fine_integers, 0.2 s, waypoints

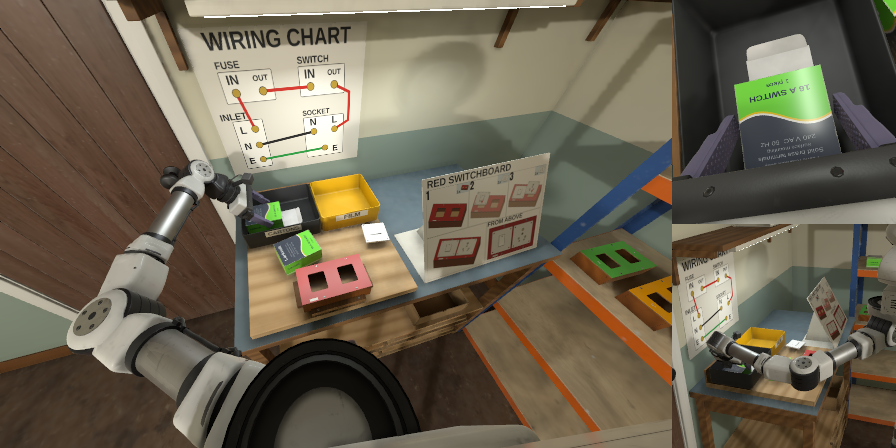R 798 155 82, 12 -61 -78, -98 -17 -2, 95. Base. Camera 249 -9 601, 67 -8 -74, -12 -99 0
79770,15494,8188,20115,-16991,7176,9450,0,0,0

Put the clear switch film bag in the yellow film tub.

79794,15167,10771,20313,-17072,6965,9450,8,-1,0
